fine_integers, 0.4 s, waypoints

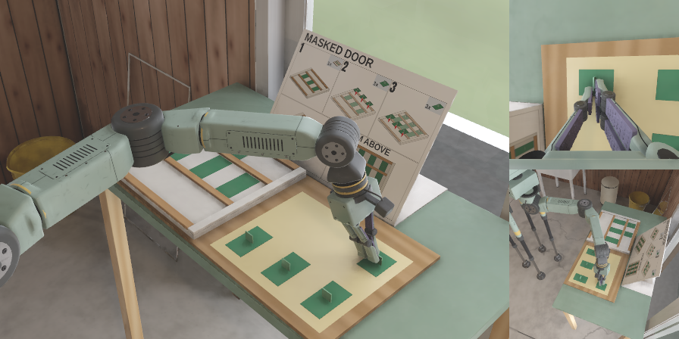R 888 -139 32, 23 -22 -95, -96 -23 -18, 3. Camera 273 -821 854, 39 72 -58, 88 -48 -1
88760,-13864,3212,23952,-19333,4955,335

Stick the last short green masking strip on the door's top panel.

88302,-13940,4073,23956,-19752,5769,34
